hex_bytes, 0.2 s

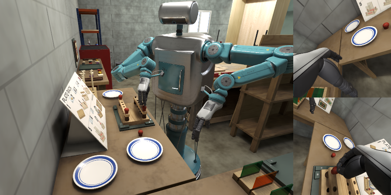R -9 390 839, 2 100 -4, -35 -3 -94, 0, tips 16 43 122, 23 54 124, 6 54 123. L 239 411 601, 0 100 0, 69 0 72, 96, tips 15 12 123, 21 -106 124, 4 -106 125. Base. Camera 516, 0 39 92, 100 -1 0

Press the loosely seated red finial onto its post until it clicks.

800800800800800800FFF7EF76C83680F857819803848817800800800800800800000800800800800800800800800800800800800
